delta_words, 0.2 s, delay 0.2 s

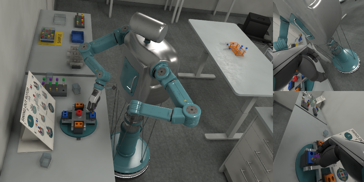R -63 1202 1186, -1 100 -2, -45 -3 -89, 8, tips 15 35 124, 21 59 126, 4 58 124. L 163 1125 1069, 0 100 0, 13 0 -99, 53, tips 15 -13 124, 21 -81 125, 4 -81 125. Base. Camera 1329, 12 64 76, 98 -18 0

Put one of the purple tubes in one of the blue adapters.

R down 2 tipaway 0 close 8t501503499i500497499m500499499 L right 0 close 1t500500500i500500500m500499500 B500500500
